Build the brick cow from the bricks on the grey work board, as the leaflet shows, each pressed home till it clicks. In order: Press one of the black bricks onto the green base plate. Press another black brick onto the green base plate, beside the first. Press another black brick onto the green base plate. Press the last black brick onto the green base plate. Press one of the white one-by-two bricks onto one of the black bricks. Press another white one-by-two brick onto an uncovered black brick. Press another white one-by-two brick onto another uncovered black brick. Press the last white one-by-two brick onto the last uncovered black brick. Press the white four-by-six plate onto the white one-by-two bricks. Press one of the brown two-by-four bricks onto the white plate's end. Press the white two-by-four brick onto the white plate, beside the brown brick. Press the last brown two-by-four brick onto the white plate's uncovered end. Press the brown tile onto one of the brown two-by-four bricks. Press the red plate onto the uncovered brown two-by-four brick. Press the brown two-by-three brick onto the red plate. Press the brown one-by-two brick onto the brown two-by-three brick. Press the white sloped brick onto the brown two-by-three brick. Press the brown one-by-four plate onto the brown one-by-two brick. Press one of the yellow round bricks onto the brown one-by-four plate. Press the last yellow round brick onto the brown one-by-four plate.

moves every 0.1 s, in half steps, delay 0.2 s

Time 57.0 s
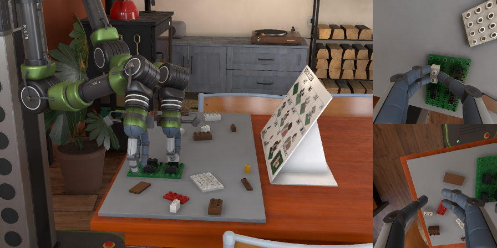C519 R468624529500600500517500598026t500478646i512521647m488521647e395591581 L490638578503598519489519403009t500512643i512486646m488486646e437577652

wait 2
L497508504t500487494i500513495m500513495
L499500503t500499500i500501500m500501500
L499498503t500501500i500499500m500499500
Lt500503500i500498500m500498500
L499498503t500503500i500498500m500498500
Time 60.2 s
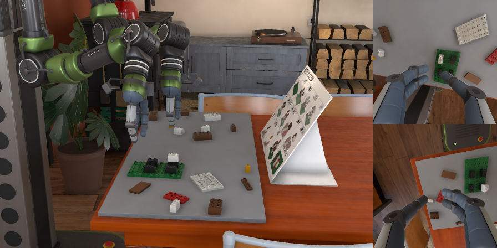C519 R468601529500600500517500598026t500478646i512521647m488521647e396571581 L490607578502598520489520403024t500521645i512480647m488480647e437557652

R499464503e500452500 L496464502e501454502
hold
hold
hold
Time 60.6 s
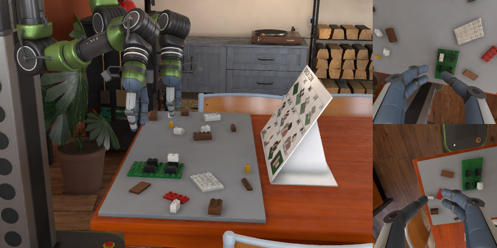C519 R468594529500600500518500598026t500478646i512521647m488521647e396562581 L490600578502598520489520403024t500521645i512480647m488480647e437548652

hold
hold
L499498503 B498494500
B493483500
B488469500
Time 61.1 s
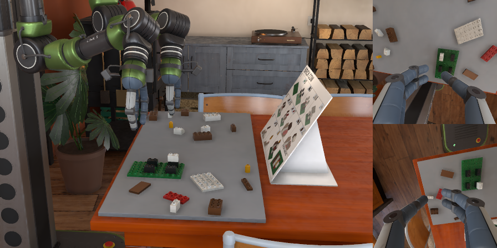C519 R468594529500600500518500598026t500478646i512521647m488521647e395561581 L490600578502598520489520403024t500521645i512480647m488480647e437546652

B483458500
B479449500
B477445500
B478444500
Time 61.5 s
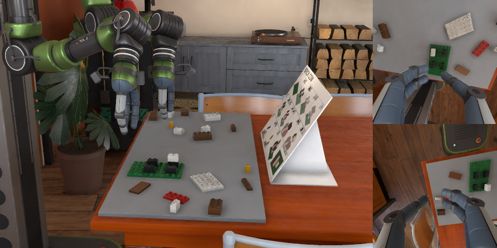C519 R462594517500600499517501598026t500478646i512521647m488521647e390561571 L484600566502598520489520403024t500521645i512480647m488480647e432547641

B479447500
B481454500
B485464500
B490475500
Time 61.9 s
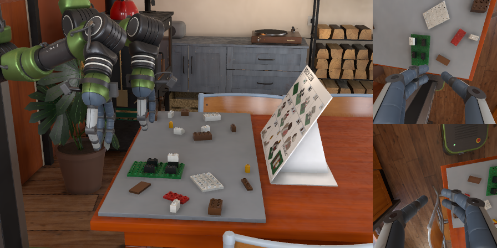C519 R450594493500600500517500598026t500478646i512521647m488521647e379561549 L472600543502598520489520403024t500521645i512480647m488480647e421546619

hold
hold
hold
hold
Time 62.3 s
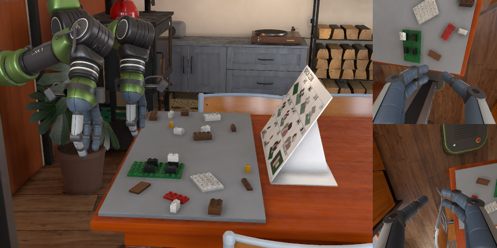C519 R446594485500600500517500598026t500478646i512521647m488521647e373561538 L468600534502598520489520403024t500521645i512480647m488480647e415547609

hold
hold
hold
hold
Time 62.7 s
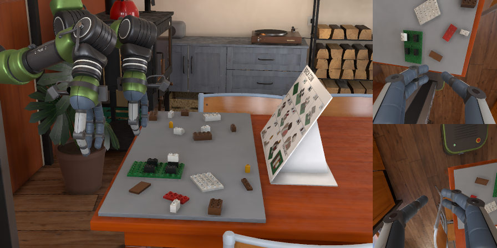C519 R447594487500600500517500598026t500478646i512521647m488521647e373561539 L468600536502598520489520403024t500521645i512480647m488480647e415546609

hold
hold
L505504520500498500500t500501500i500499500m500499500
L512510539500494500500
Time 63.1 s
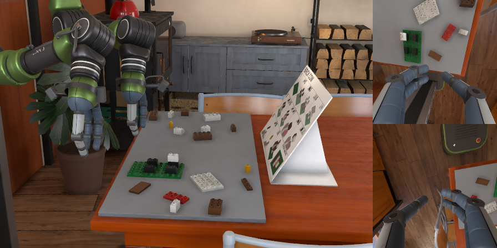C519 R446594486500600500517500598026t500478646i512521647m488521647e373561538 L468600535502598520489520403024t500521645i512480647m488480647e415546609

L528520575498488501500t500501500
L542530609497482499500
L552538635497478499500
L558542647497478499500
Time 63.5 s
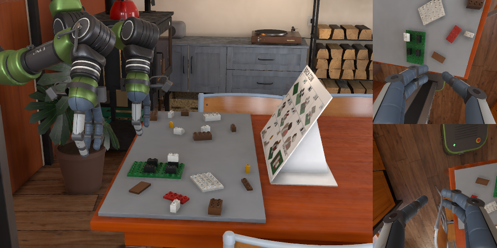C519 R446594486500600500517500598026t500478646i512521647m488521647e373561538 L471602542501598520492520402025t500522645i512479647m488479647e415548612

L560542651497476499500
L560542651497476499500
L558542652497476499500
L559544654497476499500
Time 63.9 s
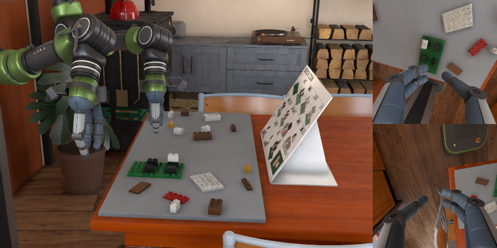C519 R446594486500600500517500598026t500478646i512521647m488521647e373561538 L480608564499598518504518402025t500522645i512479647m488479647e413553624

L559544654497476499500
L559544654497476499500
L559542654497476499500
L558544652499476498500
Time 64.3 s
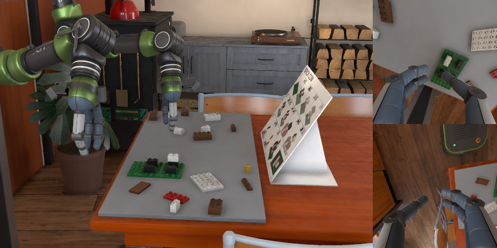C519 R446594486500600500517500598026t500478646i512521647m488521647e373561538 L490615588497599515517516403026t500522645i512479647m488479647e411556634

L558542652499476498500
L560542651499476498500
L560542651499476498500
L561544653499476498500
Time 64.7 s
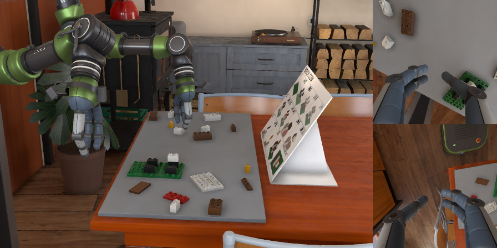C519 R446594486500600500517500598026t500478646i512521647m488521647e373561538 L499622612495599513530514406026t500522645i512479647m488479647e412556641

L561542653499476498500
L558542652499476498500
L556540648498476496500
L554538638498478496500
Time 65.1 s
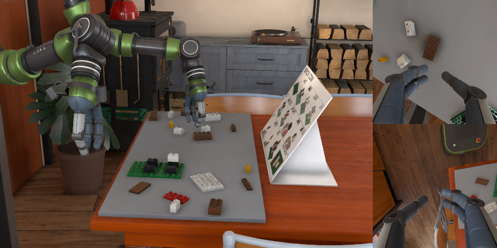C519 R446594486500600500517500598026t500478646i512521647m488521647e373561538 L509629636494599511543513410026t500522645i512479647m488479647e419554646

L543532615499482498500
L531522583499486498500
L516512548
hold
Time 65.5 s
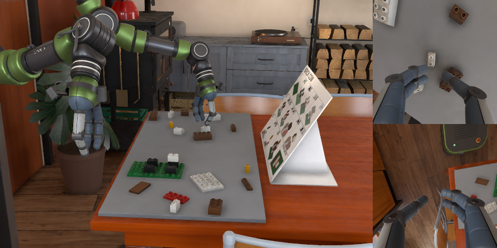C519 R446594486500600500517500598026t500478646i512521647m488521647e373561538 L518636657493599509553512416026t500522645i512479647m488479647e431548654

hold
L498498501
hold
hold
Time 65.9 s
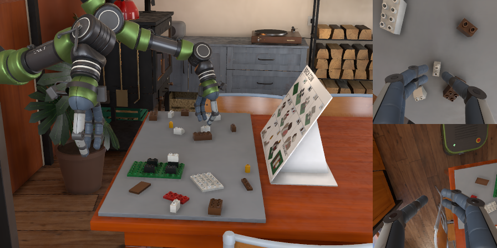C519 R446594486500600500517500598026t500478646i512521647m488521647e373561539 L519637661493599509555511417026t500522645i512479647m488479647e434546657

hold
hold
L497500499
L496500497
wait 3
L497508499
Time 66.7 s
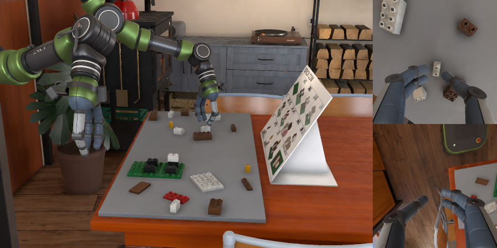C519 R446594486500600500517500598026t500478646i512521647m488521647e373561538 L519637661493599509555511417026t500522645i512479647m488479647e434546657

L496520497
L498528496
L499530498
L500522500
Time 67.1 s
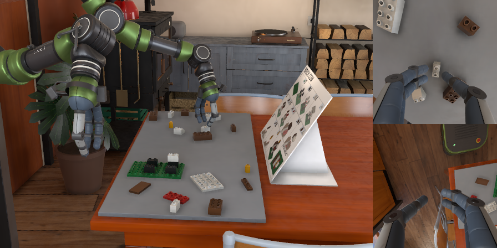C519 R446594486500600500517500598026t500478646i512521647m488521647e373561538 L519639660493599509555511417026t500522645i512479647m488479647e435545657

L497514499
L497506499
hold
hold
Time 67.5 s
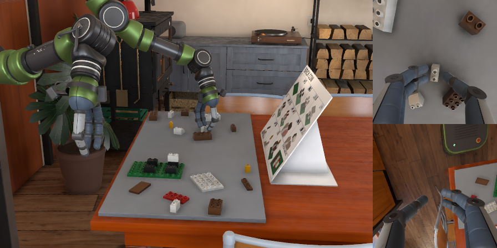C519 R446594486500600500517500598026t500478646i512521647m488521647e373561538 L519643660493599509555511417026t500522645i512479647m488479647e438543657

hold
R510510506500514500500 L498500501t500496500i500505500m500505500
R526524516502530499500 Lt500495500i500506500m500506500
R552550533503556496500 Lt500495500i500506500
R573570549505578493500 L496500502t500495500i500506500m500506500
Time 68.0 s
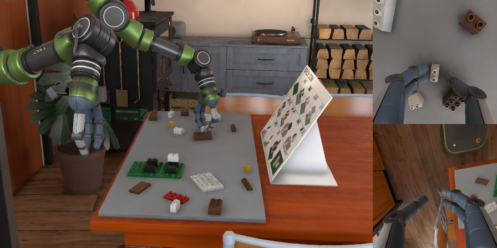C519 R446594486500600500519500598026t500478646i512521647m488521647e373561538 L519643660493599509555511417024t500521645i512479647m488480647e439543657

R589586559505590482500 Lt500495500i500506500m500506500
R596592565506594471500 L497496499t500499500i500506500m500506500
R597594566507598463500 L496478495500502500500t500489495i500509496m500509496
R597594566513604463500 L493460486500506500500t500478489i500518491m500517491
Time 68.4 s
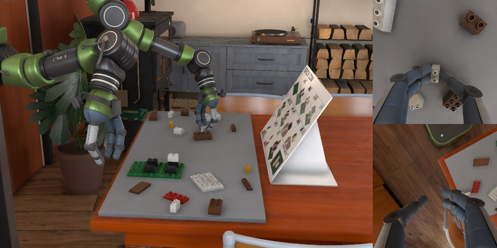C519 R457604493504600501552497586026t500478646i512521647m488521647e383560535 L519643660494599509555511417013t500516646i512486648m488486647e439543658

R596594565517612472500 L482444449500514500500t500469482i500524487m500523487
R594592561523616482500 L467442409500522500500t500471483i500523488
R590584556522612500500 L457454379500528500500i500524488m500523488
R584576550520604515500 L453468367500528500500m500524488
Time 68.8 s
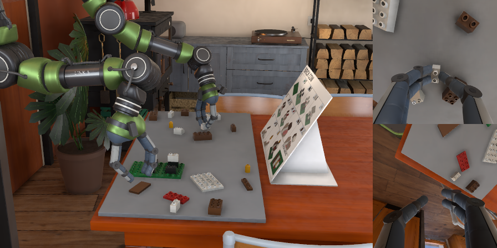C519 R473619504523597498587481546026t500478646i512521647m488521647e392559534 L519639658494599509553511416009t500514645i512488647m488488646e434546656

R573562545518588523500 L452480359500530500500
R559548538512570521500 L449486349500532500500
R538532528507548514500 L445486340498534501500
L442484335498534501500
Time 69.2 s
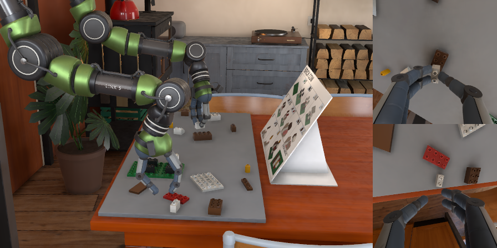C519 R487632512518598496598482489026t500478646i512521647m488521647e412552530 L512633639496599511540512409009t500514644i512488647m488488646e424552648

R505504506503512501500 L439484334498534501500
L438484332500534500500
L440486331500536500500
L443488332498536501500
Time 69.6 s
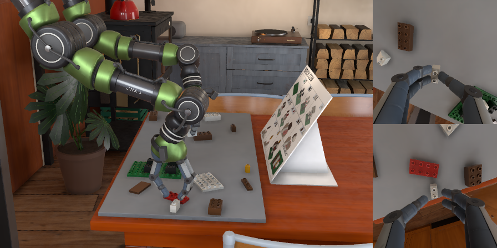C519 R492637515510599496594489468026t500478646i512521647m488521647e424546528 L504631613498599511522512403009t500514644i512488647m488488646e418554641

L444494334498536501500
L444502338498534501500
L452514361498530501500
L463528400498522501500
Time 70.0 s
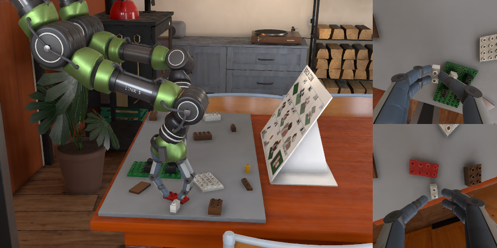C519 R492637515511599497594489467026t500478646i512521647m488521647e424546528 L495629586500599512503512401009t500514644i512488647m488488646e418553633

L478530442498514501500
hold
L494510492
hold
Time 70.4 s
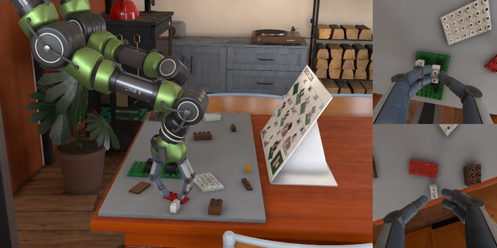C519 R492637515511599497594489468026t500478646i512521647m488521647e424546528 L489633568501599512489512401009t500514644i512488647m488488646e421550624

L496500502
hold
hold
hold
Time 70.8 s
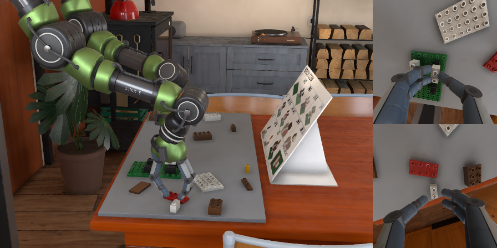C519 R492637515511599497594489468026t500478646i512521647m488521647e424546528 L488634566501599512488512401009t500514644i512488647m488488646e421549623

L499498503
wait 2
L500502504t500473485i500525487
L500508504502500499500
L500510504
L499510503
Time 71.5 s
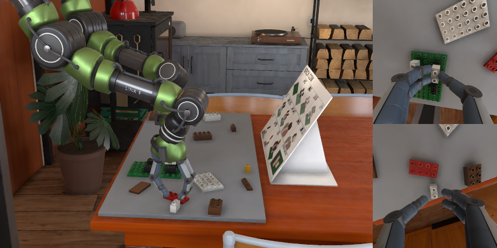C519 R492637515511599497594489468026t500478646i512521647m488521647e424546528 L489634567501599512488512401009t500514644i512488647m488488646e422549623

L499510503
L498512501
L496516502502500499500
L495518503
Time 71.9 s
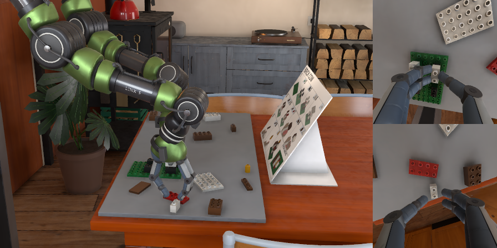C519 R492637515511599497594489468026t500478646i512521647m488521647e424546528 L489636567501599512488512402009t500514644i512488647m488488646e422549623

L493520503504502498500
R498498501 L493518503
hold
L494518505
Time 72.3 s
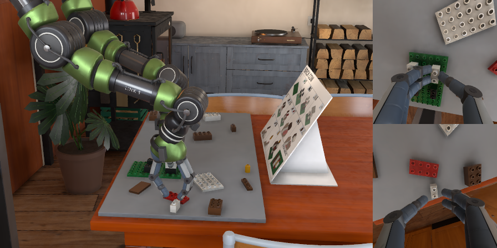C519 R491636515511599497594489468026t500478646i512521647m488521647e424546528 L489638567502599513487513402009t500513644i512487647m488487646e423548622

Lt500473485i500524488
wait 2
R504504503498500501500 L495508504t500479490i500519492m500519492
R506510504 L499500503500500500500t500493497i500507498m500507498
R506518504 L499498503t500501500i500499500m500499500
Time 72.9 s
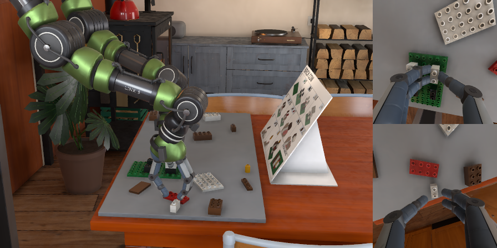C519 R491636515511599497594489468026t500478646i512521647m488521647e424546528 L489638566503599514487514402009t500512643i512486646m488487646e424548621

R504524503 Lt500502500i500498500m500498500
R499528503 Lt500503500i500497500m500497500
R496526502 Lt500503500i500497500m500497500
R496518502
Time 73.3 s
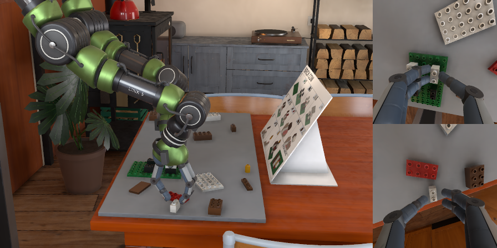C519 R493640515510599496594489468026t500478646i512521647m488521647e427544528 L489638566502599514487514402014t500515644i512484647m488484647e423548621

R496510502 Lt500502500i500497500m500497500
Lt500502501
Lt500502501
Lt500502502
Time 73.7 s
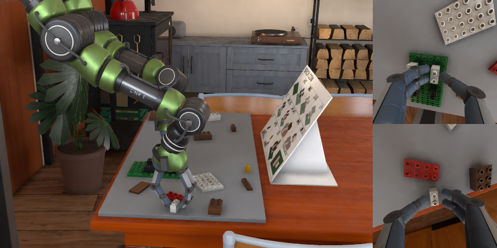C519 R492643515510599496594489468026t500478646i512521647m488521647e430541527 L489638566503599514487514402019t500518644i512481647m488481647e423548622

Lt500502501
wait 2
R495498503t500506500i500494500m500494500 L499476503t500502500i500499500m500499500
R495500503 L498456510500496500500
Rt500506500i500494500m500494500 L498444546500484500500t500501500
Rt500506499i500493499m500494499 L495446589500472500500
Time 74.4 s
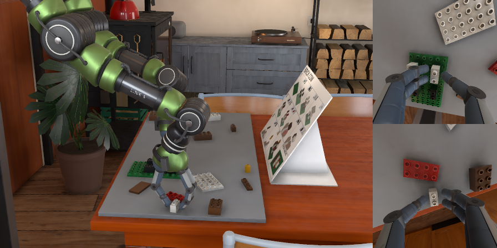C519 R493643515510599496594489468024t500479646i512520647m488520647e430541527 L489637567502599514487514402024t500521645i512480647m488480647e423548622

Rt500506500i500494500m500494500 L495464631500460500500
R497494504t500502499i500498499m500499499 L495484658500454500500
R497480504t500513494i500491496m500491496 L494502672498450501500
R495466509500506500500t500524487i500482491m500482491 L494510676500450500500
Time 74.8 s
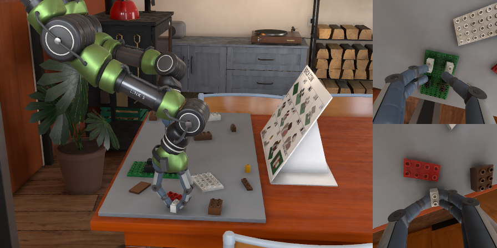C519 R492644515510599496594489468012t500484646i512514647m488514647e430541527 L489629577501599514499514401026t500522645i512479647m488479647e415554630

R488452535499522498500t500530482i500476488m500476488 L494510676500450500500
R478448569499542498500i500476488 L493510677500448500500
R468454604499562498500t500528484m500476488 L493510677500448500500
R463462625500574500500 L493510677500448500500
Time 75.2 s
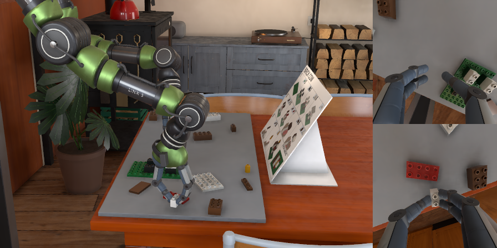C519 R492640517510599496593489465009t500487645i512513647m488513646e426544528 L488630604497599512525513404026t500522645i512479647m488479647e404558641

R460470637500580500500 L494512676502448499500
R460474642502582499500 L494512676502450499500
R460476642502582499500 L494512676502450499500
R458478643502582499500 L495510678502450499500
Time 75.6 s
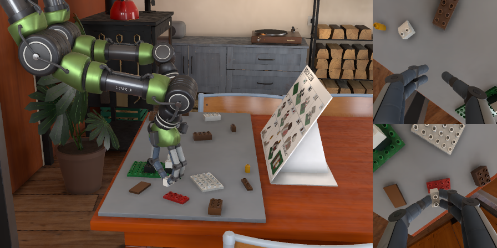C519 R487633534509599491574487434009t500487644i512513647m488513646e412552535 L487631631494599510551512415026t500522645i512479647m488479647e397560647

R458482643503582501500 L495510678502448499500
R458490643504582498500 L495510678502448499500
R460508637504580498500 L494510676502448499500
R464524627504576498500 L494510676500450500500
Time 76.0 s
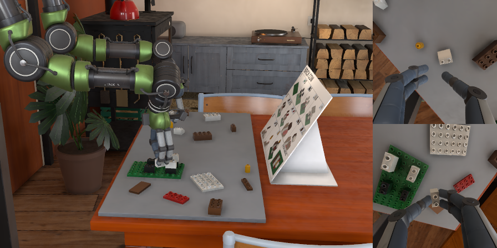C519 R481630556504599487539487409009t500487644i512513647m488513646e401557540 L487633659491599508573512432026t500522645i512479647m488479647e395560650

R471530601504562498500 L495510673502450499500
R479528570504544498500 L496510666502452499500
R488518539502526499500 L495508636502460499500
R493510517 L497506599502470499500
